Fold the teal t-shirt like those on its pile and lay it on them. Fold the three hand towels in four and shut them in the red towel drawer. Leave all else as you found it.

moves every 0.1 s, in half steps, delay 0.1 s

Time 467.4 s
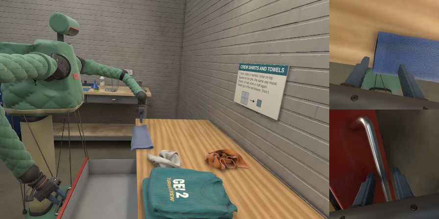C514 R392673451566575510426567489034e352516397 L457633655501600491514491401055e393544764

hold
R479484497
R463470496
R455462495
R463462498
R471460497e476464502
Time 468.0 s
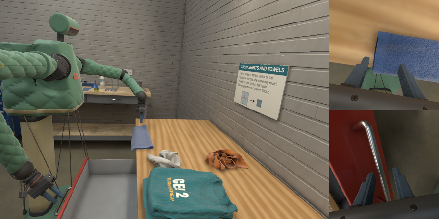C514 R385668450566575510426567489034e350511397 L457633655501600491514491401055e393544764

R482458499e474460502
R492456499e474460504
R496454503
R499448506
R502444510
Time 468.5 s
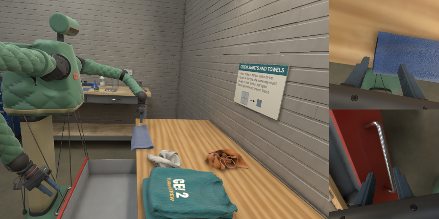C514 R382657449566575510426567489034e344500398 L457633655501600491514491401055e393544764

R504446512
R504450514
R504458514
R506466513502500500505
R509474517
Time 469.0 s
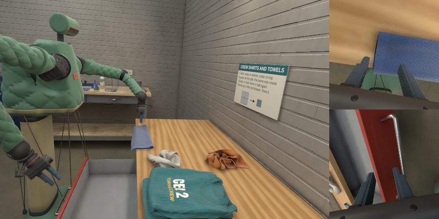C514 R383645452566575510426567489034e338488400 L457633655501600491514491401055e393544764

R511480518502498500504
R516482522504496499500
R522484525504496499500
R529486528504496499500
R533486531504496499503
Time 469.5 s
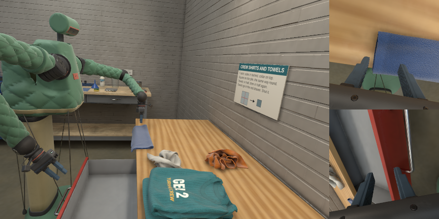C514 R388640458565574514426567489038e337485401 L457633655501600491514491401055e393544764

R538486534504496501500
R542486536504496501505
R547488539504496499500 L498500502
R551488542504496499500 L498504502498500498500
R558490545 L498510500
